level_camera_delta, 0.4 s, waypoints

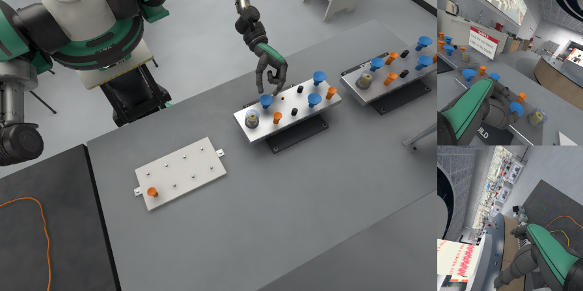R -655 172 95, 24 -10 -97, -91 32 -26, 96, tips 15 -12 123, 21 106 124, 4 106 125, -13 107 122, -28 104 102. L 104 551 445, -23 51 -83, -96 4 28, 14, tips 15 -27 124, 15 -69 125, 7 -43 74, -10 -40 66, -21 -39 60. Base. Camera 665, -7 90 44, 100 8 0

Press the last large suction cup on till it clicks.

R500500500 L496498485500500500490t500493500i500509500m500500500r500500500l500500500 B500500500
